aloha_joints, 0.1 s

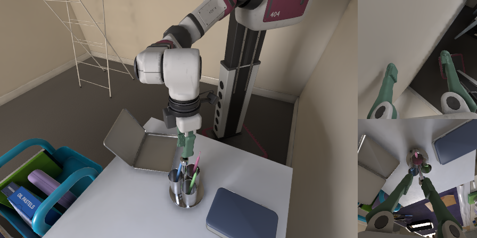R joints 34 63 56 -128 98 -113, 464 -516 1009, 10 -6 -99, 99 4 10, 22. L joints 42 129 129 -59 85 -139, 273 288 1285, 45 16 -88, 4 -99 -16, 100. Torso joints 818. Camera 724 -584 1376, -69 16 -70, 28 96 -6
[0.739, 2.255, 2.254, -1.022, 1.490, -2.424, 1.00, 0.588, 1.104, 0.978, -2.228, 1.712, -1.976, 0.22, 0.818]

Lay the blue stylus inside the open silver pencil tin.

[0.739, 2.256, 2.255, -1.022, 1.489, -2.424, 1.00, 0.527, 1.123, 1.071, -2.199, 1.695, -1.762, 0.22, 0.818]
